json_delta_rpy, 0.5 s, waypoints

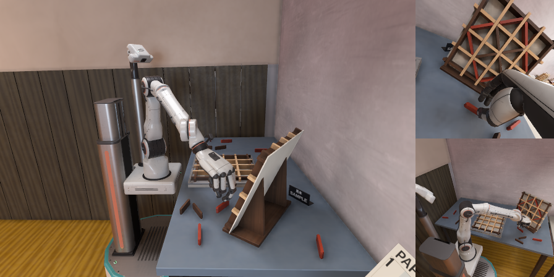R 447 -451 66, 5 -4 -100, 79 -61 6, 13, tips 21 49 177, 33 84 178, 9 84 178, -14 57 94, -30 55 85. Base. Camera 428 -1278 554, -4 96 -29, 100 3 -3

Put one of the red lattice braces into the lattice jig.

{"arm": {"position": {"x": -0.1, "y": 0.0, "z": -38.2}, "rotation": {"roll": -0.4, "pitch": -0.2, "yaw": -0.1}, "thumb": {"thumb_x": -0.1, "thumb_y": 0.2, "thumb_z": -0.1}, "little": {"little_x": 0.3, "little_y": 0.0, "little_z": 0.1}}}
